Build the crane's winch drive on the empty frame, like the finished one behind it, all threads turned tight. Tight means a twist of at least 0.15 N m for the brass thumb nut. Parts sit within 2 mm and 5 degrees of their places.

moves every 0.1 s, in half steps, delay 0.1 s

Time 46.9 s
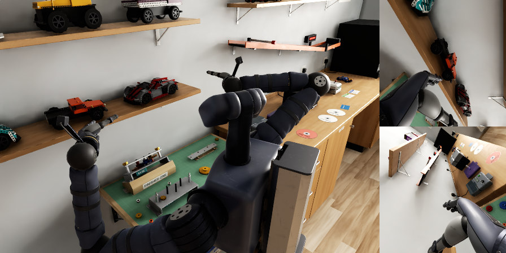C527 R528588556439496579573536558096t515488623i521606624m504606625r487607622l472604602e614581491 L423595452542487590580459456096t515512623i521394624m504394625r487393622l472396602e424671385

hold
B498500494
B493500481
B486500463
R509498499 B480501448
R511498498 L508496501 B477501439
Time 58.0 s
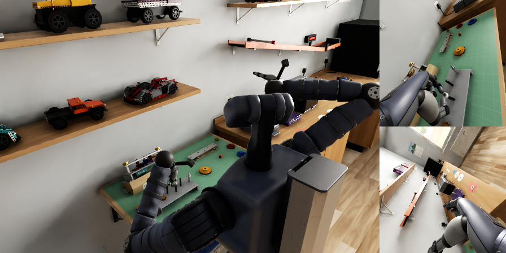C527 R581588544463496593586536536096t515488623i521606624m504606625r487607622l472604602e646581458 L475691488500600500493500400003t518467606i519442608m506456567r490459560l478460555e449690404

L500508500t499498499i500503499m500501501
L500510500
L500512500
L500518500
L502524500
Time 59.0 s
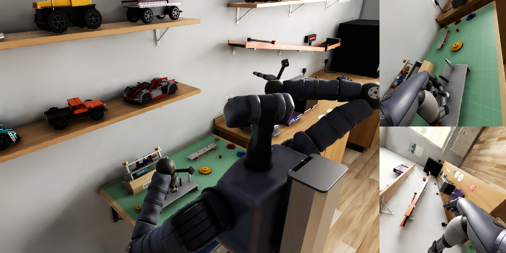C527 R581588544463496593586536536096t515488623i521606624m504606625r487607622l472604602e646581458 L475701488500600500493500400003t516467607i519443609m506456566r490458559l478459553e450694399

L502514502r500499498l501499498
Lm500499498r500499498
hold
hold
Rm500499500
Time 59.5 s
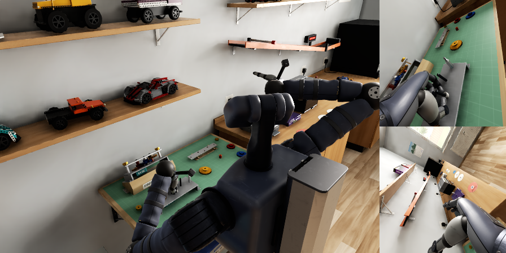C527 R581587543463496593586536536096t515488623i521606624m504606625r487607622l472604602e646581458 L475702488500600501493501400003t516467607i519443608m506455563r490457557l479458552e451694399

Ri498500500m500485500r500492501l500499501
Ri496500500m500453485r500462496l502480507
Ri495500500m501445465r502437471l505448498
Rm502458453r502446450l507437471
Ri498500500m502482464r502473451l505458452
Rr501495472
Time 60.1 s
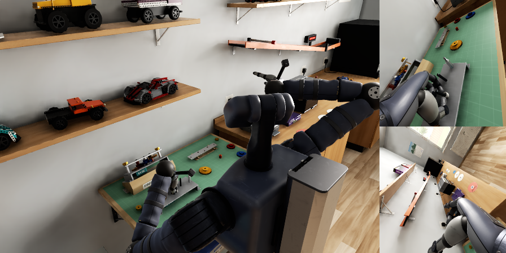C527 R581587543463496593586536536072t515488623i516604624m505546585r489541584l478543589e646581458 L475702488500600501493501400003t516467607i519443608m506455563r490457557l479458552e451694399

Rm501498494l501500484
Rl501500498
R492510515495496508500t500508501i500492501r500500499l500500497e505514529 Lt500498498i500502499
R478526540486490521500t500512501i500489501l500501497e513538570 L500500502t500499500i500501500
R458544558474482535500t500512501i500488501e509550589 L500494502t500502500i500499500
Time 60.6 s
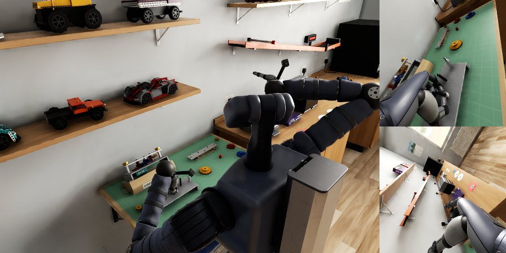C527 R579589545461497592584540537065t515492624i516600625m506543574r490540567l479538561e648585465 L475702488500600501493501400003t516467606i518442608m506455563r490457557l479458552e451694399

R437560560467474547500t500511498i499487492e505556589 L500484502t500504501i500497500
R421564546462470556500t500511491i500486486 L490468497500496498500t500505500i500495500
R410562529457468562500t501513483i501488483 L479452492503490492500t500508500i499490500m500501503r500501502l500501502
R408552514457468566500t500510485i501490489 L467446488505480488500t500509499i498488499m500501506r500503504
R411540505457472568500t500511490i501491496 L459450486508472485500i498490500r500502506l500502505
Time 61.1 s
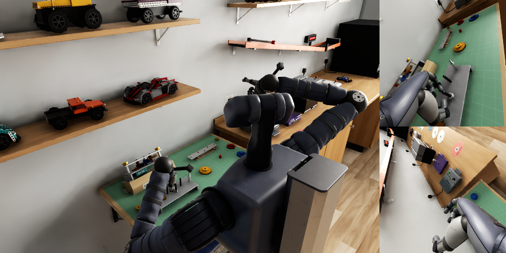C527 R558605557439502579542586530033t517513613i516578610m506543574r490540567l479539560e647603489 L472694487504600502499502400014t516474607i518435608m506455565r490458558l478459552e449692400

R416528497454476570500t499502499i500499500r500500499 L454456483510470483500i499495500m500500506r500500504l500501504
R421518490450480569500t501511497i502491497m500500498r500500498l500500498e487570547 L450462481510468483500m500501505r500500504l500501502
R429506486451484567500t501504499i500498500m499500500r500501500l501500500e486552533 L448464480510468483500l500500502
R439498487449488567500t501503499i500498500l500500501e490532519 L448466480510468483500m500500502r500500502
R449492492445492565500t500498500i500499501m500500501r500500501l500500501 L448468480508468483500m500500501r500500502
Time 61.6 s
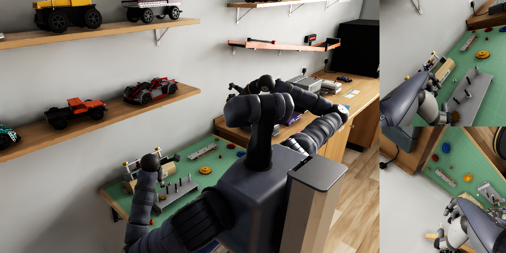C527 R535610555428489568470594483018t517523606i517570607m506543574r490540566l479539559e644620501 L458681483519597516532509406022t516479606i517428608m506457573r490459564l478461558e447693395

R458488496441496562500t501508497i502490496m500500498r500500498l500500498 L448468480508468483500l501500502
R464490498437496560500t500501500i500501500m501500500r500499500l501500500 L448468480510468483500
R470490501436498555500 L448468480510468483500
R477492504432498549500r500500501l500500501 L448468478510468483500
R481498504429498545500m500500501 L448468480508468483500
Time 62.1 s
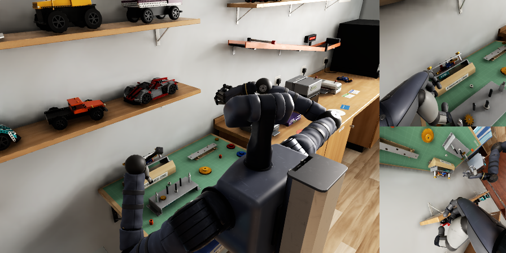C527 R526608555432494573432540439018t517524606i517570607m507543574r490540566l479539560e641628505 L444672478527591532561509421022t516479606i517428608m506457574r490459566l479461559e446693392

R483502504427496542500t500499500 L448468480508468483500
R486506502426494538500 L448468480510468483500
R488506499424490536500 L450472481510470483500
R490504497422488534500 L452476481508472483500
R492502499422486534500 L458484483507476487500
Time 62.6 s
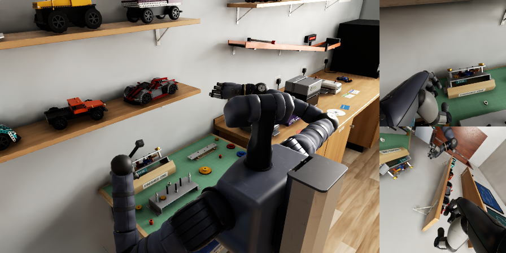C527 R523610556426517565433472431019t517523606i517571607m507543575r490540566l479539559e640630506 L431665473530583547581503441022t516479606i517428608m506457574r490459566l479461559e445692392

R494500503424486534500 L469494489505480490500
R497496508424484534500 L483502494503488494500
R501494510424484534500
R502494516424484536500
R505496527424486536500
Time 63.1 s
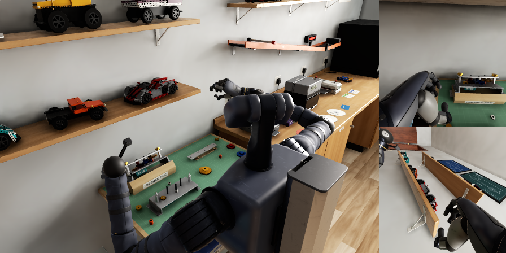C527 R521610556411529535460414468019t517523606i517571607m507543575r490540566l479539559e637637508 L425663472530579553587500451022t516479606i517428608m506457574r490459566l479461559e445692391

R509506547424494534500
R510520572422504530500
R513540588423516524500
R514560594430524513500
R515576590437530503500
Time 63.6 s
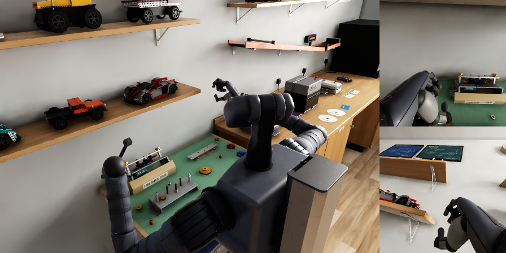C527 R524616573404521520488408537019t517523606i517571607m507543575r490540566l479539559e633650510 L425663472530580553587500451022t516479606i517428608m506457574r490459566l479461559e445692391

R515584582444532496500
R518592572451532489500
R523598563456534483500e490522499
R530602554458534477500e492516499
R535602546462532476500e494514499
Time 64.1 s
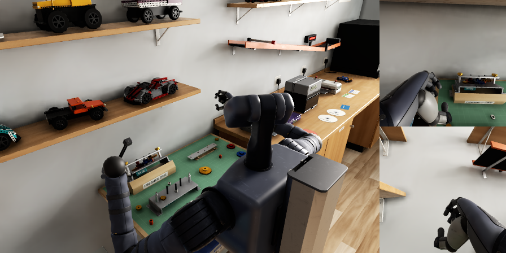C527 R530642595415541533500438578019t517523606i517571607m507543575r490540566l479539559e629658510 L425663472530580553587500451022t516479606i517428608m506457574r490459566l479461559e445692391

R541604535462532476500e494508501
R545604527461532474500
R549606515461532472500
R552604504461530472500
R553602494461530474500
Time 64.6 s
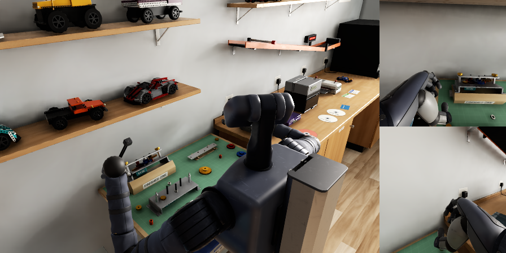C527 R543673602439572534515469594019t517523606i517571607m507543575r490540566l479539559e628659510 L425663472530580553587500451022t516479606i517428608m506457574r490459566l479461559e445692391

R554596486461528474500
R547586479464524476500
R537574476470518479500
R522560478477512486500
R506546485485508492500
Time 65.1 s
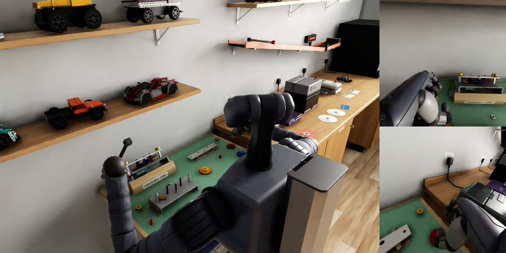C527 R556697597462591518532495595019t517523606i517571607m507543575r490540566l479539559e626662510 L425663472530580553587500451022t516479606i517428608m506457574r490459566l479461559e445692391

R497530490490504497500
hold
hold
hold
R496512502
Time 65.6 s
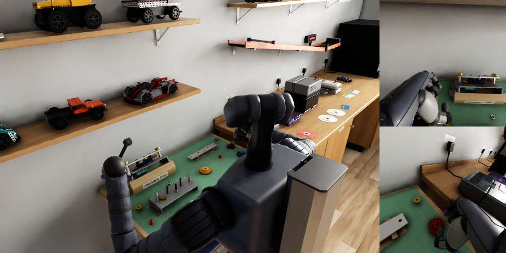C527 R556703595465593513535500594019t517523606i517571607m507543575r490540566l479539559e625663510 L425663472530580553587500451022t516479606i517428608m506457574r490459566l479461559e445692391

R492526503e492508503
R489530505
R491526505
R492520501
R494514499500498500500
